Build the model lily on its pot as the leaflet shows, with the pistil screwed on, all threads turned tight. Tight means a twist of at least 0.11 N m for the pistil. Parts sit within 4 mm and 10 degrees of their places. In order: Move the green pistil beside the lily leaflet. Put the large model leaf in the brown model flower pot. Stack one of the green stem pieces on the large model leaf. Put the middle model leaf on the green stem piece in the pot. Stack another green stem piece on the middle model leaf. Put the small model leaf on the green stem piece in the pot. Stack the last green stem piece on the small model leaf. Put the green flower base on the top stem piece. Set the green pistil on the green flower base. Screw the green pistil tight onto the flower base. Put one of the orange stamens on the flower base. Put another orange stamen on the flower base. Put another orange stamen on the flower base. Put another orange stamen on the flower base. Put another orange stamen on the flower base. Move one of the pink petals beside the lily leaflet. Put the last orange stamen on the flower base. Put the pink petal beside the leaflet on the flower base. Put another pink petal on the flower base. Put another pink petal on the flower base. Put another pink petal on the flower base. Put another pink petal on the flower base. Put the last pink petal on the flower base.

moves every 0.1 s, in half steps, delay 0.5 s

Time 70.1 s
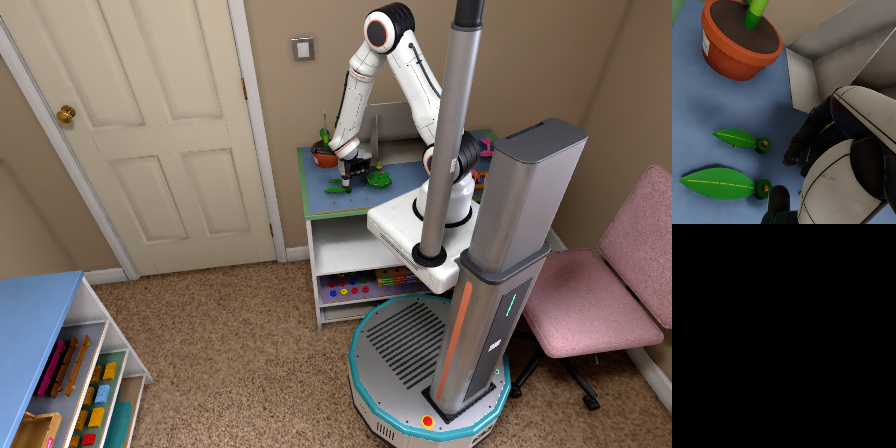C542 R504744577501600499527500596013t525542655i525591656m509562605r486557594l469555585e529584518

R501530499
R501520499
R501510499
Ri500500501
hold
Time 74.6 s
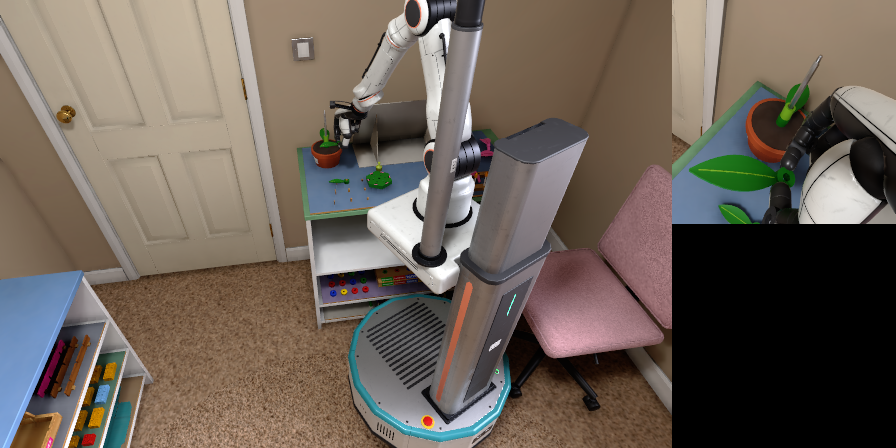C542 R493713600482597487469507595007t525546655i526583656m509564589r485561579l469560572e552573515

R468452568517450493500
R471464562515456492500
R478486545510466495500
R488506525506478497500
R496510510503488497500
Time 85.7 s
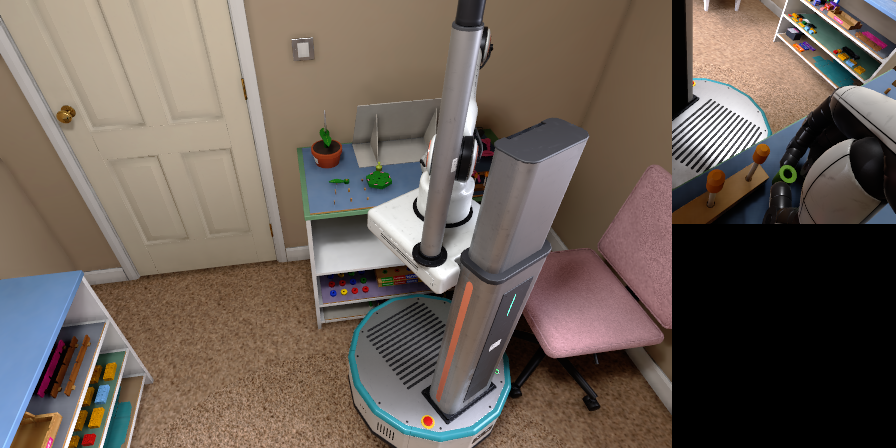C542 R594754576514597481422499438005t524546655i525584657m509562605r486557593l470555584e591608555

R500462497m500500496r500501496l500501497
R500474497m500500496r500501496l500501497
Rm500500496r499501496l500501497
hold
Rm500501497r499502498l500501498
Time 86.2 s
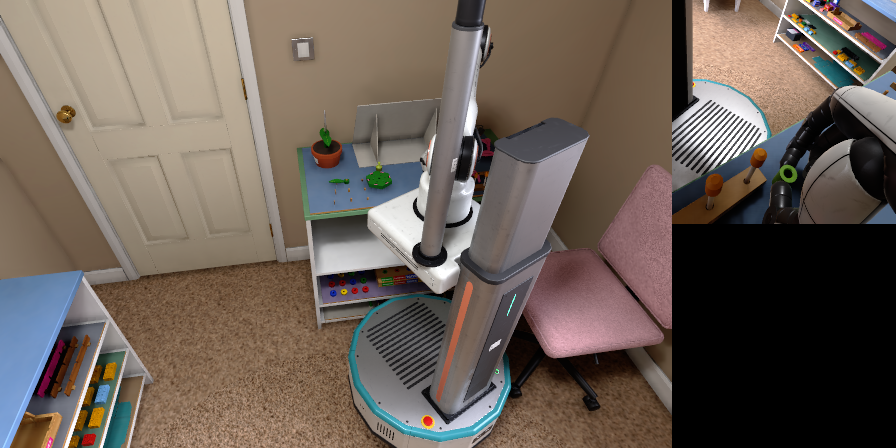C542 R594750576514597481422499438004t525547654i526583657m509562597r486557587l470557578e590605553

hold
hold
Rm500501499r500501499
R497500497
hold
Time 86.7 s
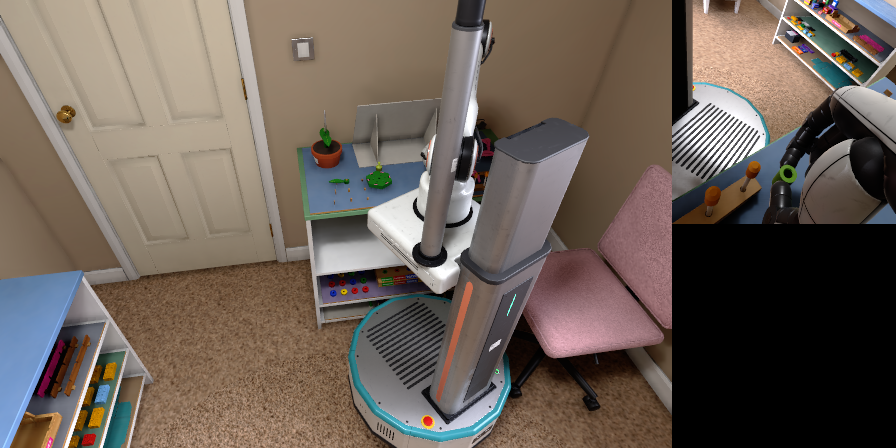C542 R594746576514597481422499438004t525547654i526583657m509562591r486559581l469559573e590603552

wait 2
R495458509507498498500
R488418519514496496500
R482398526520494496500
R476398527520492496500
R470396530521490495500
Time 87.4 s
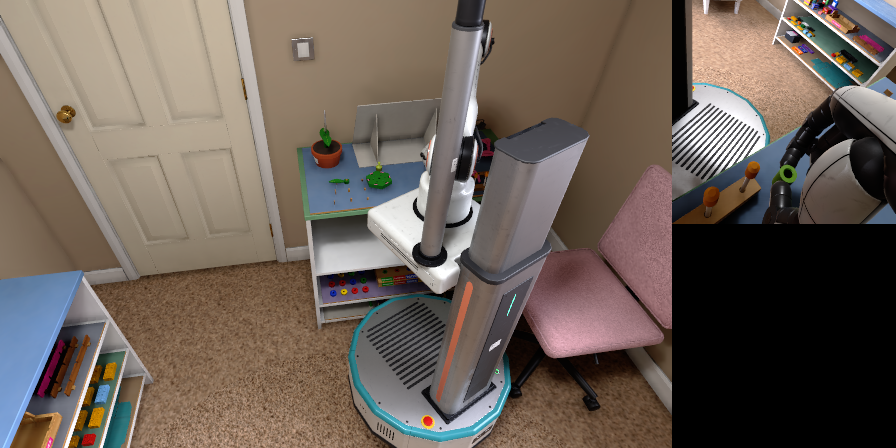C542 R594746576514597481422499438005t525547654i526583657m509564589r486561580l469559573e590603552

R468398533522492496500
R465406533526502504500
R463414532528516514500
R467428527530528524500
R471440523531538528500
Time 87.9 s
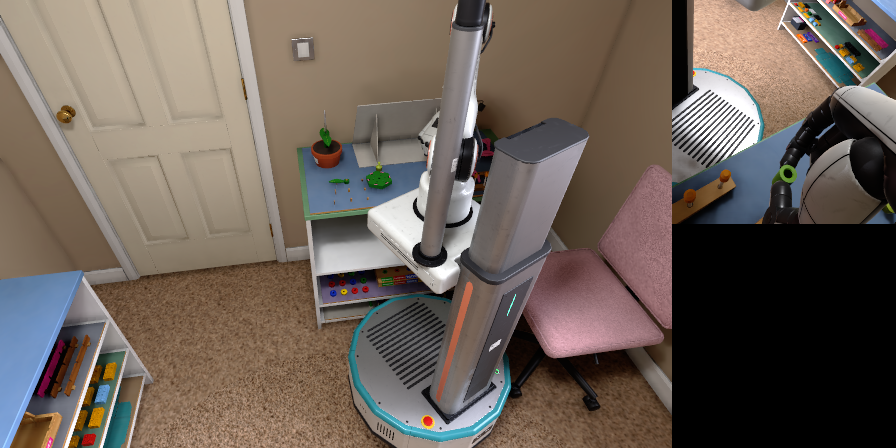C542 R590724583518598497425512434005t525547654i526583657m509564589r486561580l469559573e581584535

R474452520531540531500
R471454520533542532500
R467456521533542532500
R463456523534542531500
R457456523535542529500
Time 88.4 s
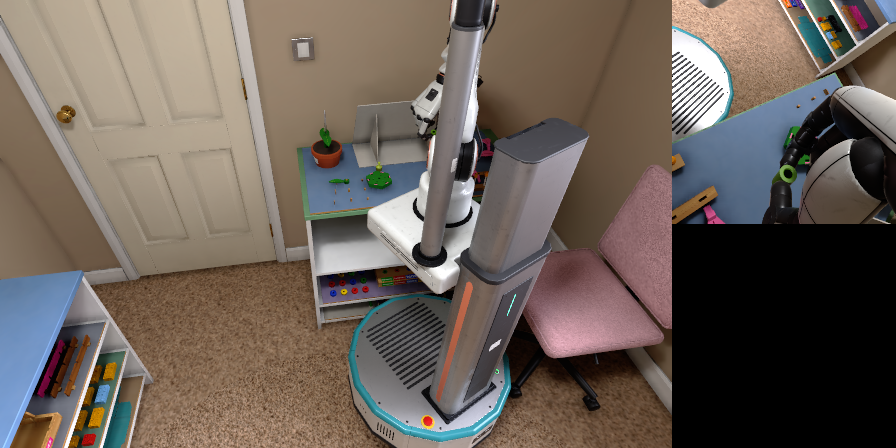C542 R580701594510597521416520449005t525547654i526583657m509564589r486561580l469559573e578572515

R453456525537540525500
R449458527536538519500
R448460528536536517500
R445462528533532511500
R445466528527528506500
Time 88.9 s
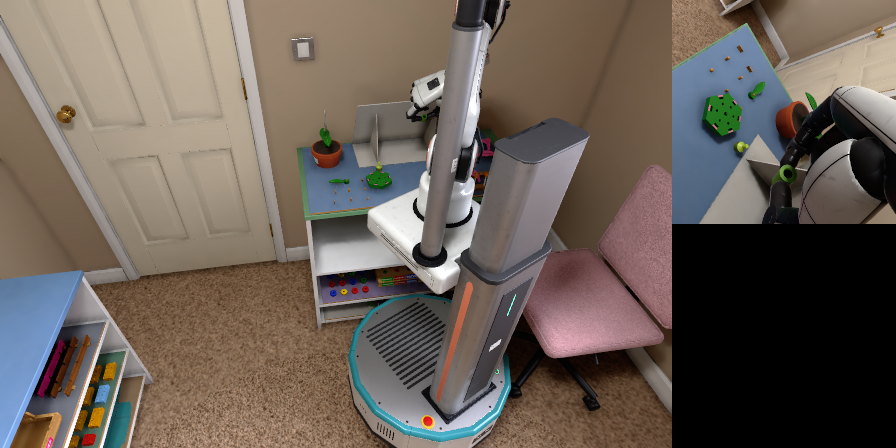C542 R569688601498588548400503491005t525547654i526583657m509564589r486561580l469559573e575566497

R442468528523524502500
R442470528520520496500
R442472528514516494500
R441474530508514497500
R434472534500518503500
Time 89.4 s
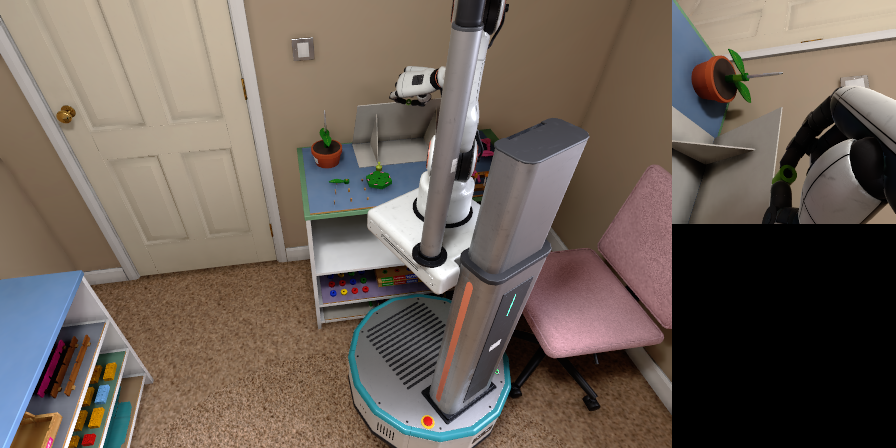C542 R555676611508569572404487523005t525547654i526583657m509564589r486561580l469559573e570565482

R430472539489520512500
R416470545477520525500
R406472550469522534500
R401476553464522537500
R399484549462522539500
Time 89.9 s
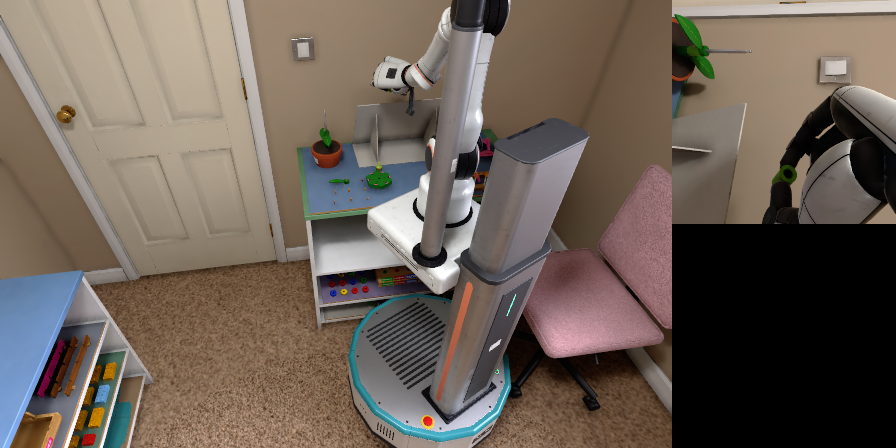C542 R542668619523560576409487538005t525547654i526583657m509564589r486561580l469559573e570565480

R397494545461522537500
R397504542461522537500
R410514534462514536500
R422522527465506536500
R430534518467502540500
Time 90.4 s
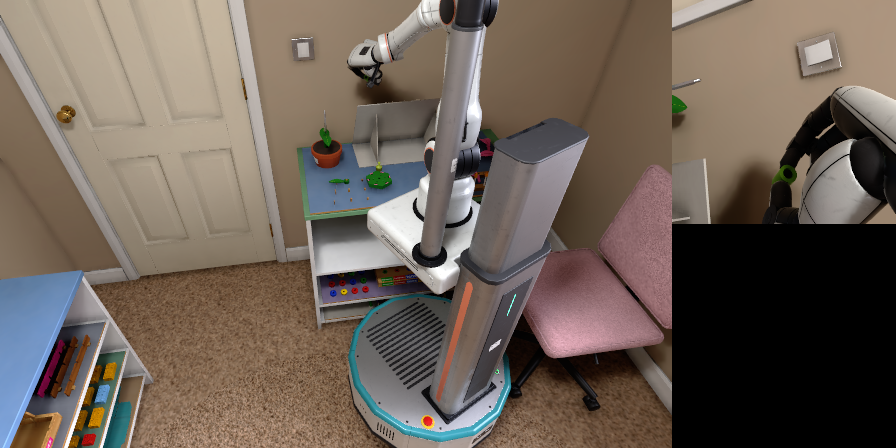C542 R517662632520584550425480563005t525547654i526583657m509564589r486561580l469559573e564566496

R433550512464500543500
R445568496469498531500
R456582480477494517500
R474578469486496506500
R494562471489498501500
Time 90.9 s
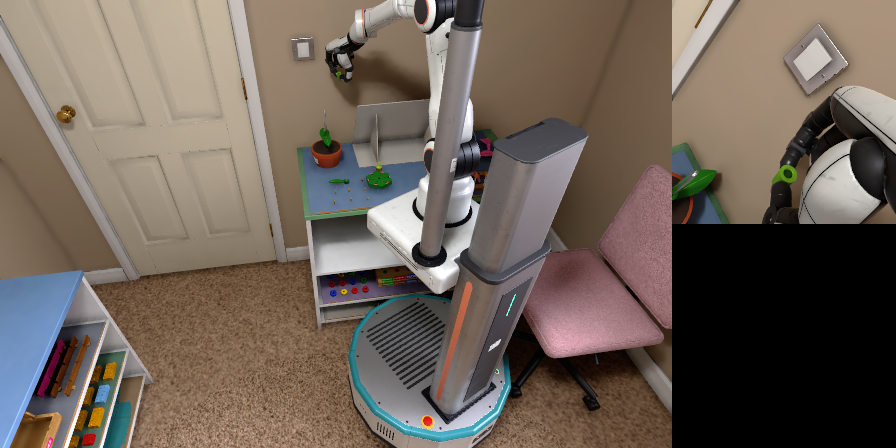C542 R492667639496599514441487580005t525547654i526583657m509564589r486561580l469559573e555574518

R503534479
R502512491
hold
R501500499
hold
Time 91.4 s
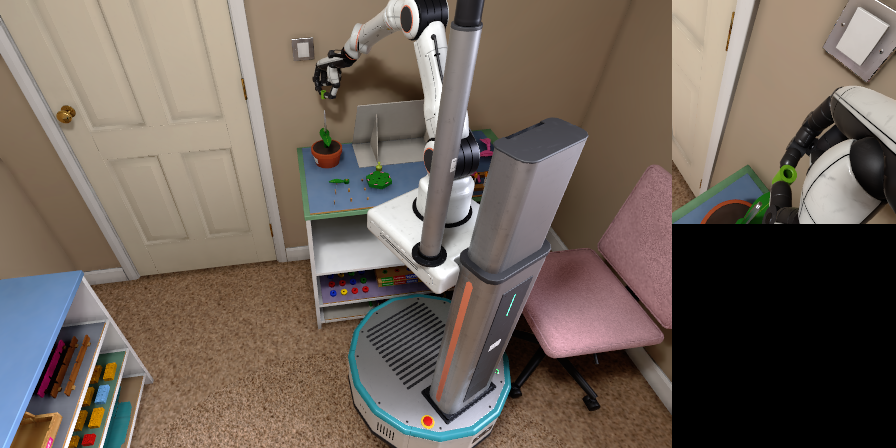C542 R479686634480597490441496581005t525547654i526583657m509564589r486561580l469559573e551581529

hold
hold
R503498500
hold
hold
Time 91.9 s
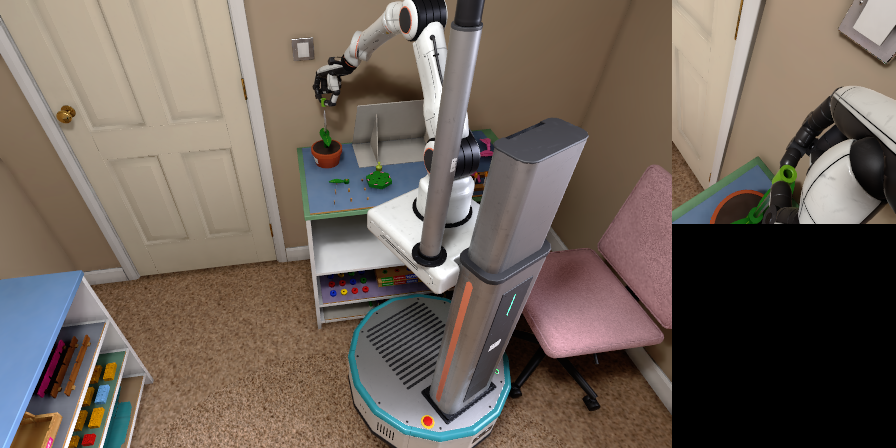C542 R479689632480597488441498581005t525547654i526583657m509564589r486561580l469559573e551581530

hold
R503508494499500499500
R504514493497500497500
R503516494
R501512499
R500514503
R499520507
R499530504
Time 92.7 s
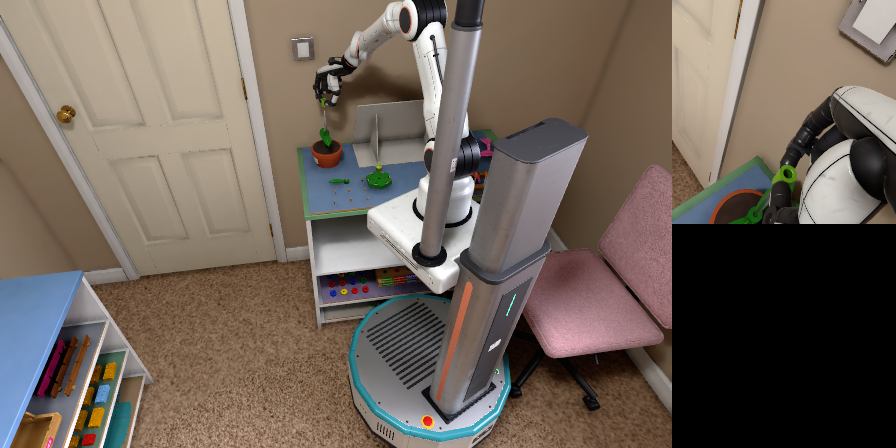C542 R480690632480597487441499581005t525547654i526583657m509564589r486561580l469559573e550582530

R503540497
R504544496
R503544497
R501546499
R500546497
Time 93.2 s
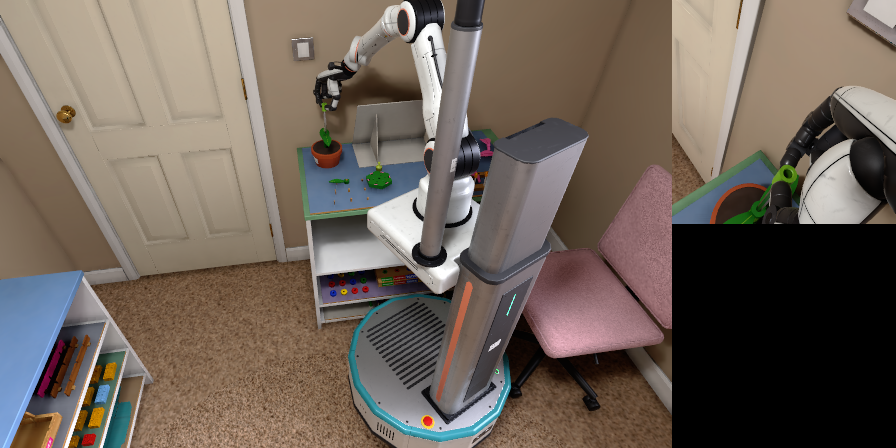C542 R480696633481597486441500581005t525547654i526583657m509564589r486561580l469559573e549584533

R501546499
R501542499
R503536497
R501528499
R501520499
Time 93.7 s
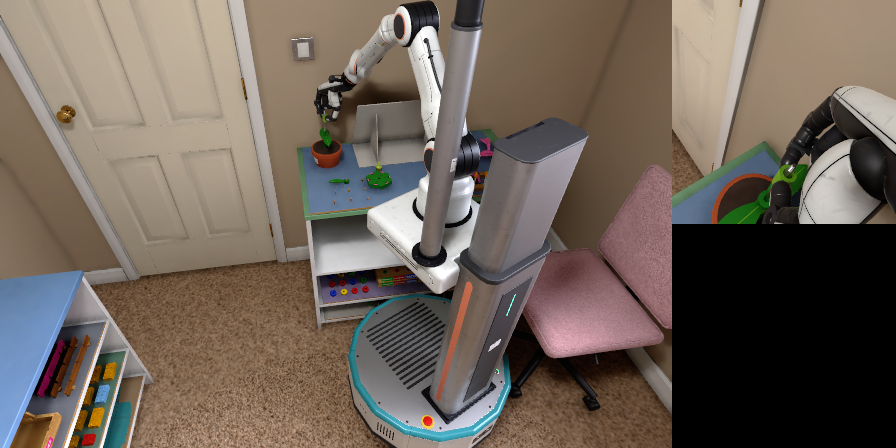C542 R480707632481597486441500581005t525547654i526583657m509564589r486561580l469559573e548587537

R501514499
R501506499
hold
hold
Rt500502500i500498499
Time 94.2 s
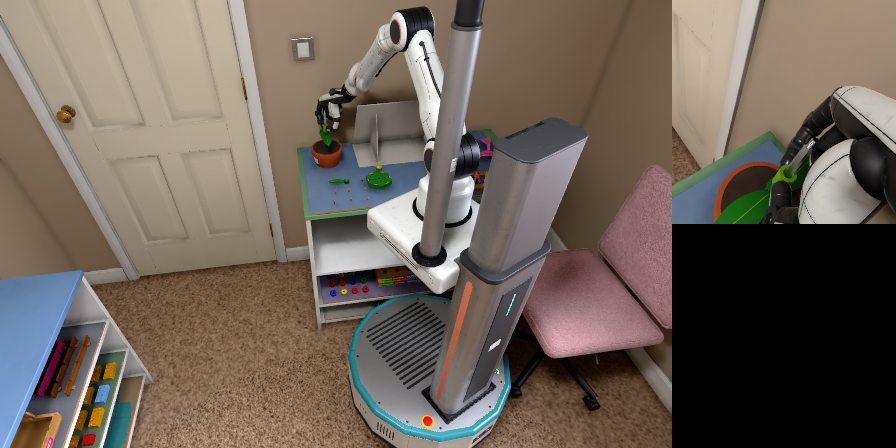C542 R480719632481597486441500581005t525547654i526583657m509564589r486561580l469559573e546592542

Rt500499500i500499500
Ri500501500
Rt500498500i500502500
Rt500498500i500502500
Rt500497500i500503500
Rt500497500i499505500m500499506r500499502l501498503
Rt500498500m500499508r500497509l501497505
Rm500499508l501497508
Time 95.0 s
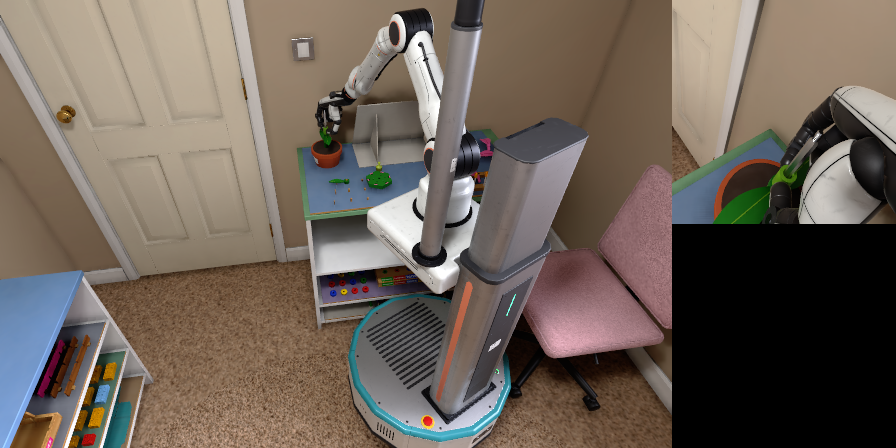C542 R480720632481597487441500581007t524546654i525584657m509564589r486561580l469559573e546593542

Rm499500509r500499504
R504488498m499499508r500500503l500500504
R507468501t500501500m500500503r500500503l500500503
R519454512m500500503r500499504
R537450525r500500503l501500502
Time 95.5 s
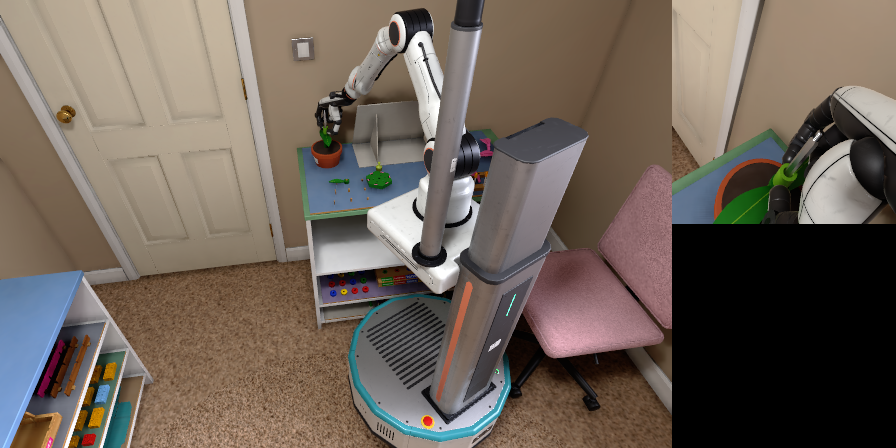C542 R480720632481597487441500581013t524542654i525590657m509563597r486558587l469556578e546593542

R545442519503504497500t500499500i500501499r500500502l501500502
R539424495508510488500
R531422460510512482500r500500501
R526442429512512481500
R525476410510512482500
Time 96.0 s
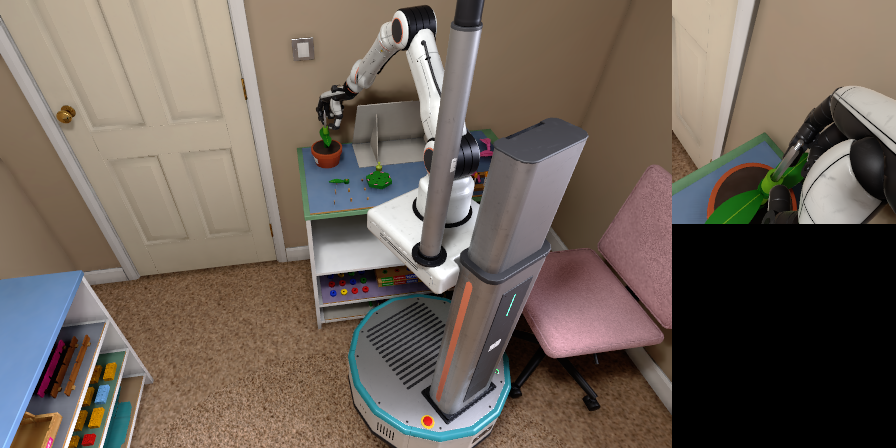C542 R483713634481597487441499581012t524543654i524591657m509562604r486557592l469556583e548591540

R525502398509508487500
R523528397507504490500
R521550406504504493500
R520572415501502493500
R518584430501500493500
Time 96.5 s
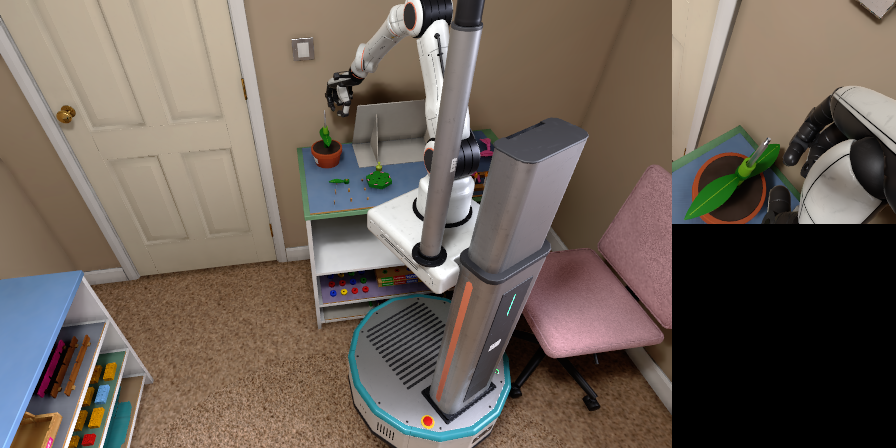C542 R493697624492600498450498587013t524542654i525592656m509562605r486557594l470556585e553575520

R514592445498500493500
R509598457497500494500
R507600469496500496500
R505602477494502497500
R504590487
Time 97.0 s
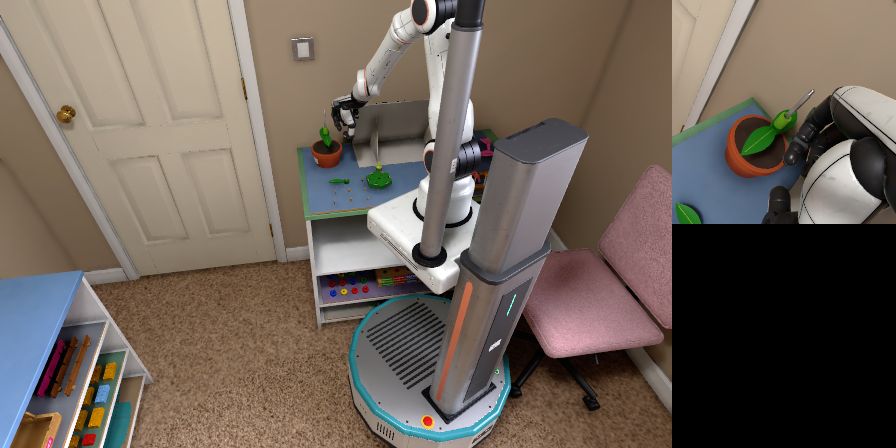C542 R499711601499600504453496588013t524542654i525592656m509562605r486557594l470556585e554571510

R504572493496500502500
R503544497
hold
R501500499
R501496499500502500500
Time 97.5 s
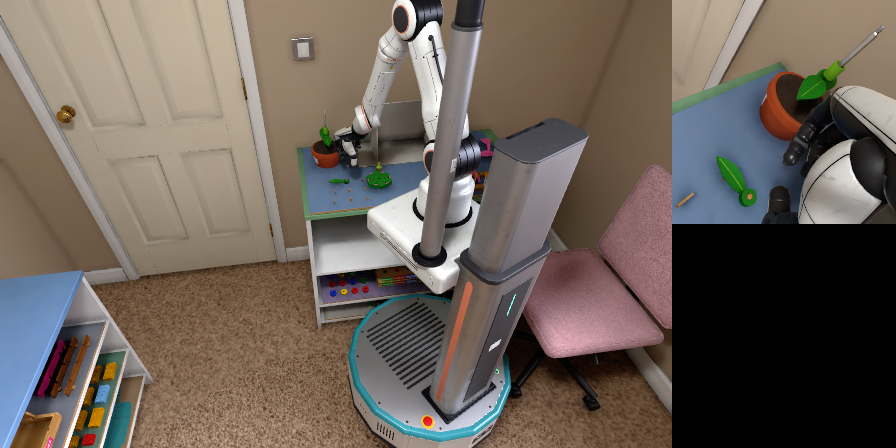C542 R501738593503600500454501589013t524542654i525592656m509562605r486557594l470556585e544581525

hold
R501498499500500500500
R503512500
R503534503501502501500
R503548503
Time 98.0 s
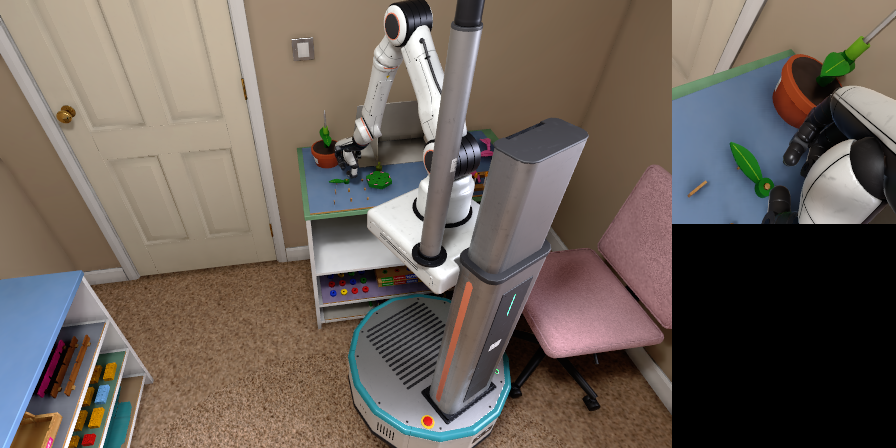C542 R501744592502600499454502589013t524542654i525592656m509562605r486557594l470556585e542584529

R501548501
R501536499501500501500
R501526499
R501514499
R501506499501500501500
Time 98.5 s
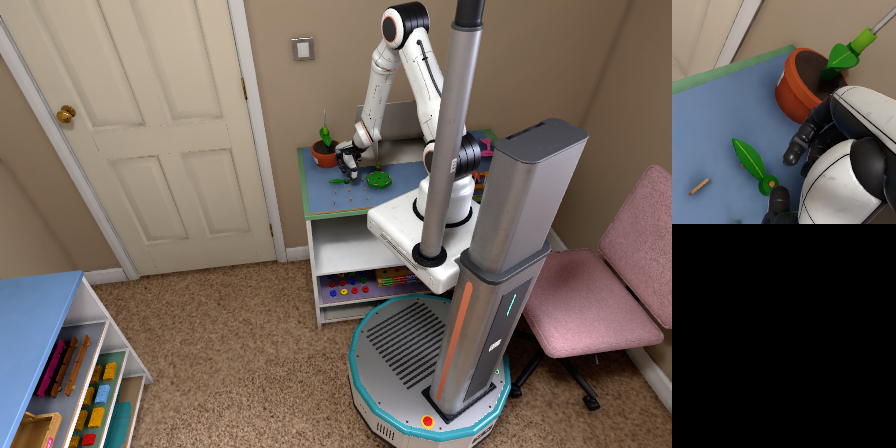C542 R501750593502600499455502589013t524542654i525592656m509562605r486557594l470556585e539588534

Ri500500501
hold
Ri499501502
R503500497
hold
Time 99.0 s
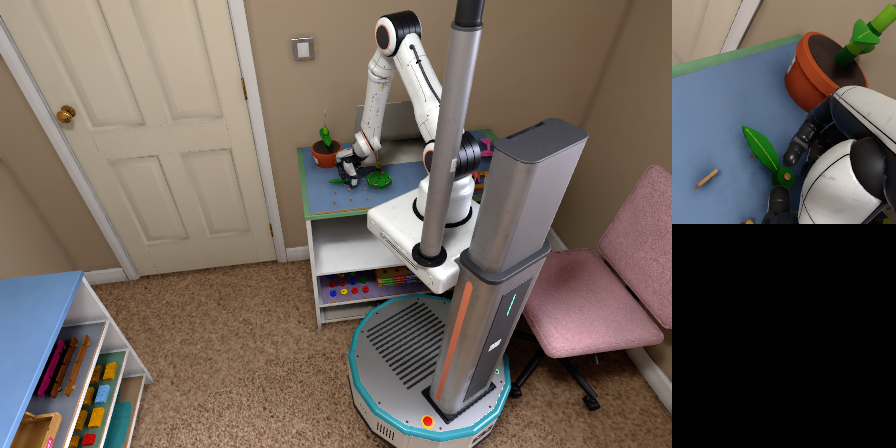C542 R501756593501600500455501589013t524542654i525591655m509562605r486557594l470556585e537593538

R503500497t500505500i500496501
hold
Ri501495500
Rt500498500i501495500
Ri501495500
Ri500495500
Ri500495500
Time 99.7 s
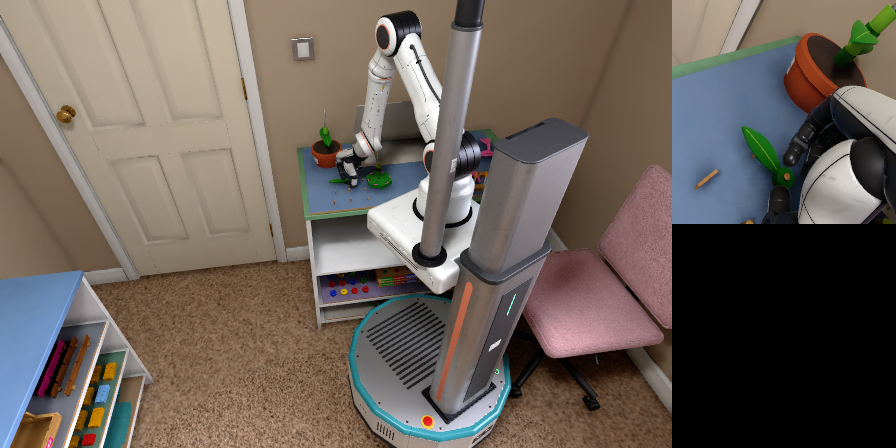C542 R501756593500600500455500589011t524544655i525590657m509562605r486557594l470556585e537593538

Ri500495500
Rt500503500i500499500
Rt500506498i500498498m500500498r500500498l500500498
Rt501508497i501496497m500500495r500500496l501500496
Ri501494498r500500496
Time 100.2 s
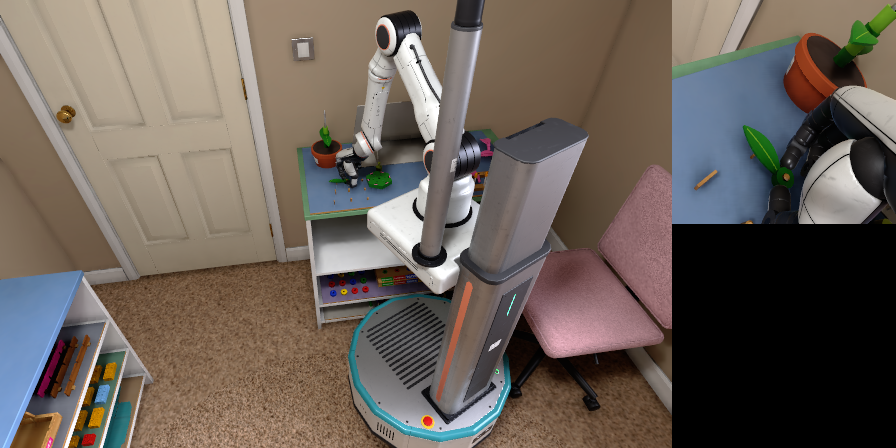C542 R501756593500600500455500589009t524543655i526584657m509562605r486557594l470556585e537593538

R503496497i501494498m500500495r500500496l501501496
R503488497t500505499m500500496r500500496l501501496
R501484499m500500496r500501496
R501480499m500500496r500501496l500501497
R501476499m500500496r500501496l500501497
R501468499m500500496r499501496l500501497
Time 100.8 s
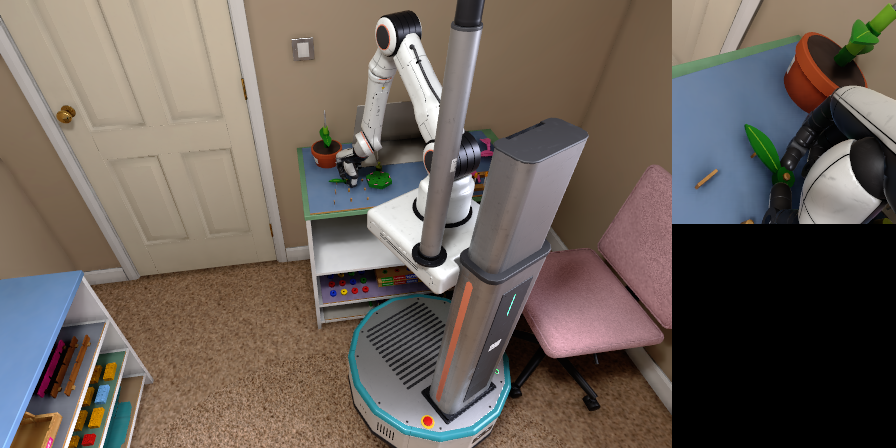C542 R501756593500600500455501589006t525545654i526583656m509562601r486557590l470556582e537593538

R501470499m500501496r499501496l500501497
R500482500
Rm500502498r500502498l500501498
hold
hold
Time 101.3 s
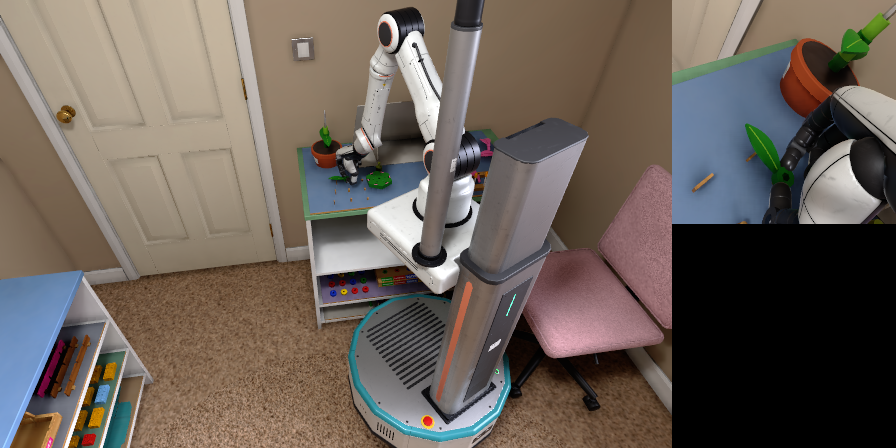C542 R501752593501600499455501589006t524545654i525583657m509562593r486558583l470558576e539589534

R503462500493508505500
R503424506486516509500
R501400511482522511500
R501394517478528510500
R497394524472530510500
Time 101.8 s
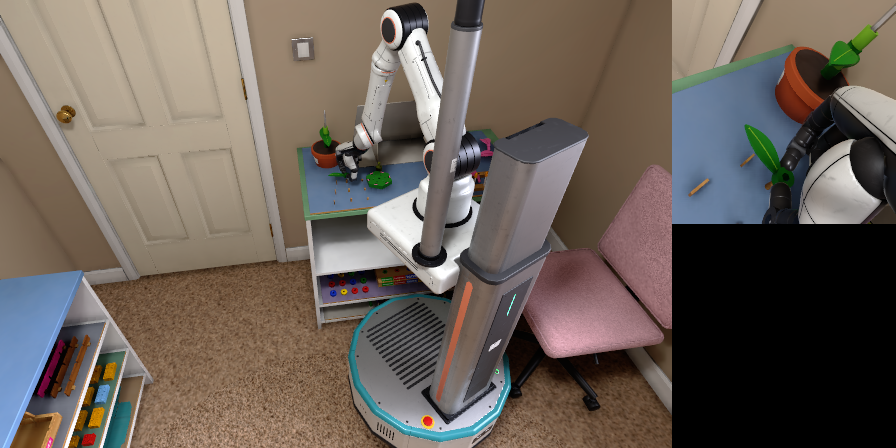C542 R501749593501600500455501589007t524545654i525583657m509564589r486560580l469559572e540587533

R493396529467532510500
R490408532469532504500
R486414536472534499500
R484424539475542491500
R484430542481548485500
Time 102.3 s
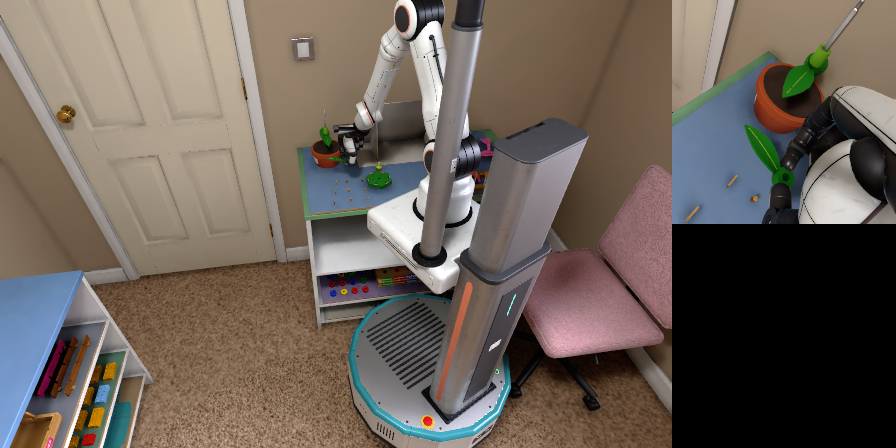C542 R500727595491598485473512595007t524545654i525583657m509564589r486560580l469559572e550575519

R480438544489552479500
R474440549497554473500
R470448551504552471500
R470458551510550471500
R469468553516548471500
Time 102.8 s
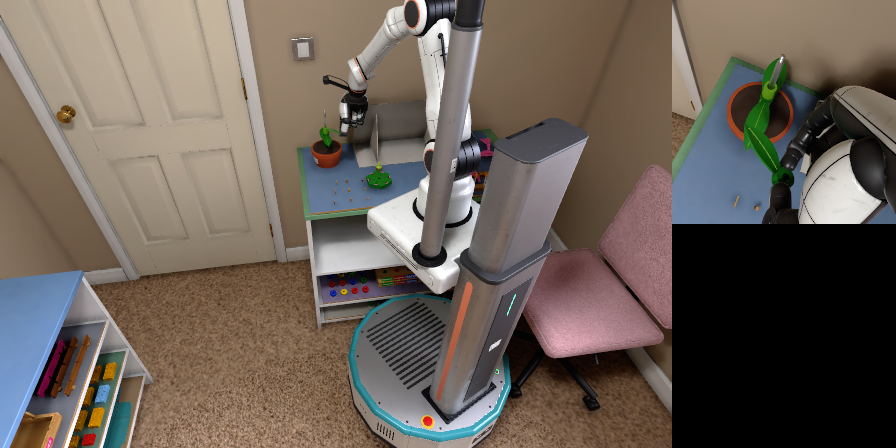C542 R496704604481592466507536593007t524545654i525583657m509564589r486560580l469559572e550575518

R466476553521548473500
R466488550524546476500
R468500547524540479500
R476510535523532483500
R487516520516522488500
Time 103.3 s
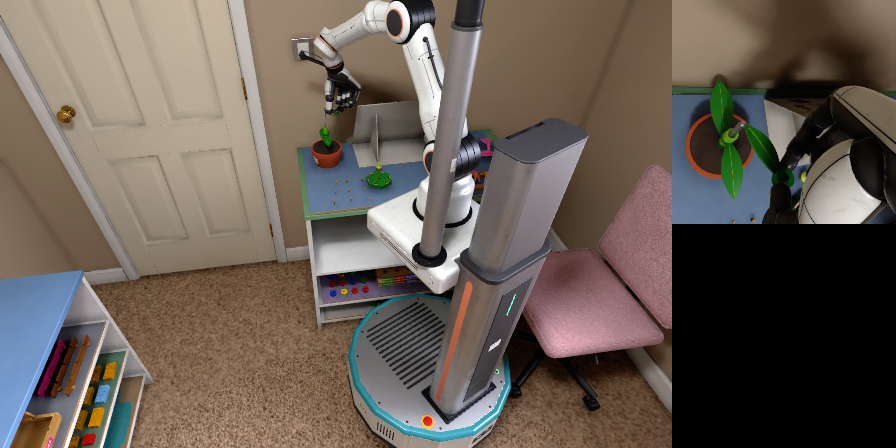C542 R489690618488597477559526577007t524545654i525583657m509564589r486560580l469559572e537584526

R495510509510512492500
hold
hold
hold
R499508499500496500500
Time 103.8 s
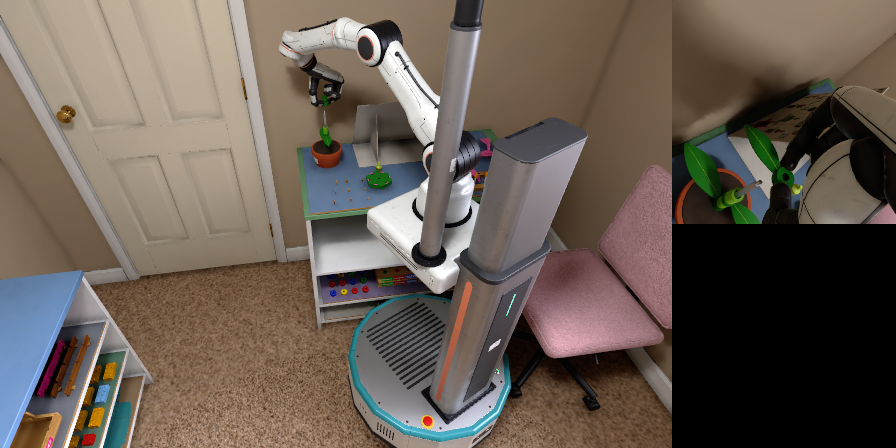C542 R482690631502600499585498552007t524545654i525583657m509564589r486560580l469559572e521601535

R496518499499490501500
R497520497
R501512499
R507512498
R513514498
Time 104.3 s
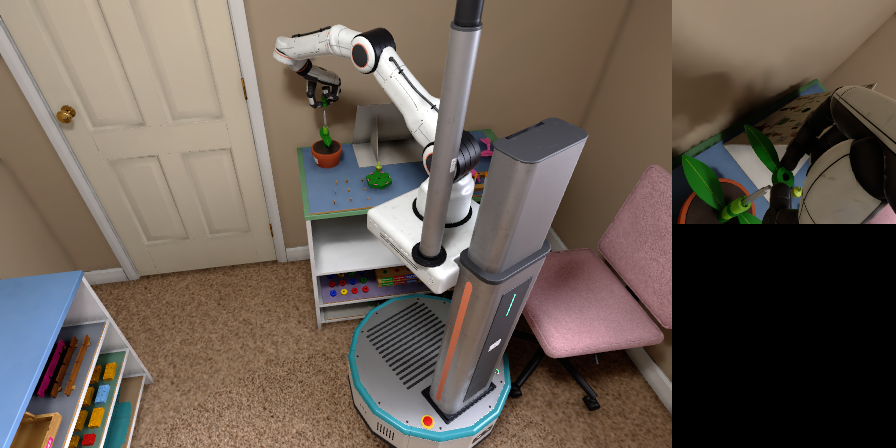C542 R481691632505600502586495550007t524545654i525583657m509564589r486560580l469559572e520603535

R510514498
R504514498
R501518499
R501516499
R501508499
